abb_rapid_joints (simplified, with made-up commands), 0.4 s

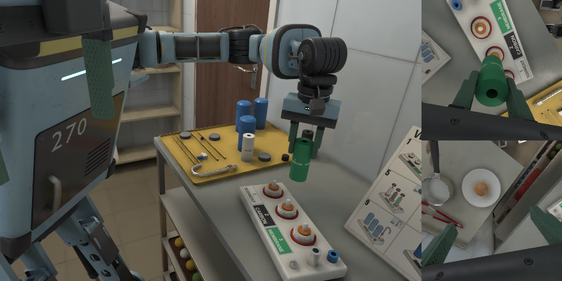R joints 15 134 31 119 140 -87 41, 320 -290 431, 0 0 -100, 0 100 0, 110. L joints 109 32 -84 88 -90 96 -43, 532 170 223, 0 1 -100, -99 16 0, 39. Torso joints 472. Base. Camera 500 -466 536, -25 86 -44, 95 30 4
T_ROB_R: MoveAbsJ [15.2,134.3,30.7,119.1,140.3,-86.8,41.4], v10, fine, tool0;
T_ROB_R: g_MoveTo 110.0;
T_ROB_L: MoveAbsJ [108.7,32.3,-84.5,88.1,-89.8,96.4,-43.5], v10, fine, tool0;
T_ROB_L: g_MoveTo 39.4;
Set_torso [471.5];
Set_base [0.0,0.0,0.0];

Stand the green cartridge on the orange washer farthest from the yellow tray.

T_ROB_R: MoveAbsJ [15.2,134.3,30.7,119.1,140.4,-86.8,41.4], v10, fine, tool0;
T_ROB_L: MoveAbsJ [104.8,20.8,-86.6,75.4,-93.7,91.9,-45.4], v300, fine, tool0;
T_ROB_L: g_MoveTo 31.2;
Set_base [-0.1,0.0,0.0];
